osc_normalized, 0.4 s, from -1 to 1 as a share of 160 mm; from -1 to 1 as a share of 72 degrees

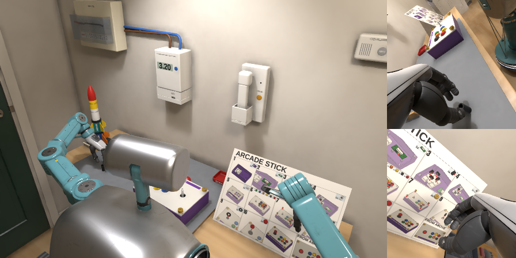R 444 -344 203, 1 0 -100, 96 -26 0, 25, tips 15 27 124, 24 67 126, 6 67 125. L 398 606 72, 0 0 -100, -32 95 0, 25, tips 15 -27 125, 24 -67 126, 7 -67 125. Base. Camera -229 -458 842, 70 54 -46, 61 -79 -1

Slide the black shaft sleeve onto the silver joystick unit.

[0.000, 0.000, 0.000, 0.000, 0.000, 0.000, 0.49, 0.000, 0.000, 0.000, 0.000, 0.000, 0.000, 0.000, 0.000, 0.000, 0.002, -0.001, -0.049, 0.000, 0.000, 0.000, 0.47, 0.000, 0.000, 0.000, 0.000, 0.000, 0.000, 0.000, 0.000, 0.000, 0.000, 0.000, 0.000]
